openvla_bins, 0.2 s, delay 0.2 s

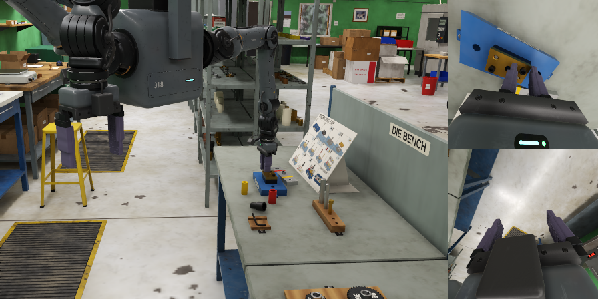R -239 7 810, -3 96 29, -61 22 -76, 94. L 184 82 1979, -3 96 29, -37 -28 89, 27. Base. Camera 730, 3 -96 -29

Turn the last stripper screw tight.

128 128 128 128 128 128 255 128 128 128 128 131 129 0 128 128 128
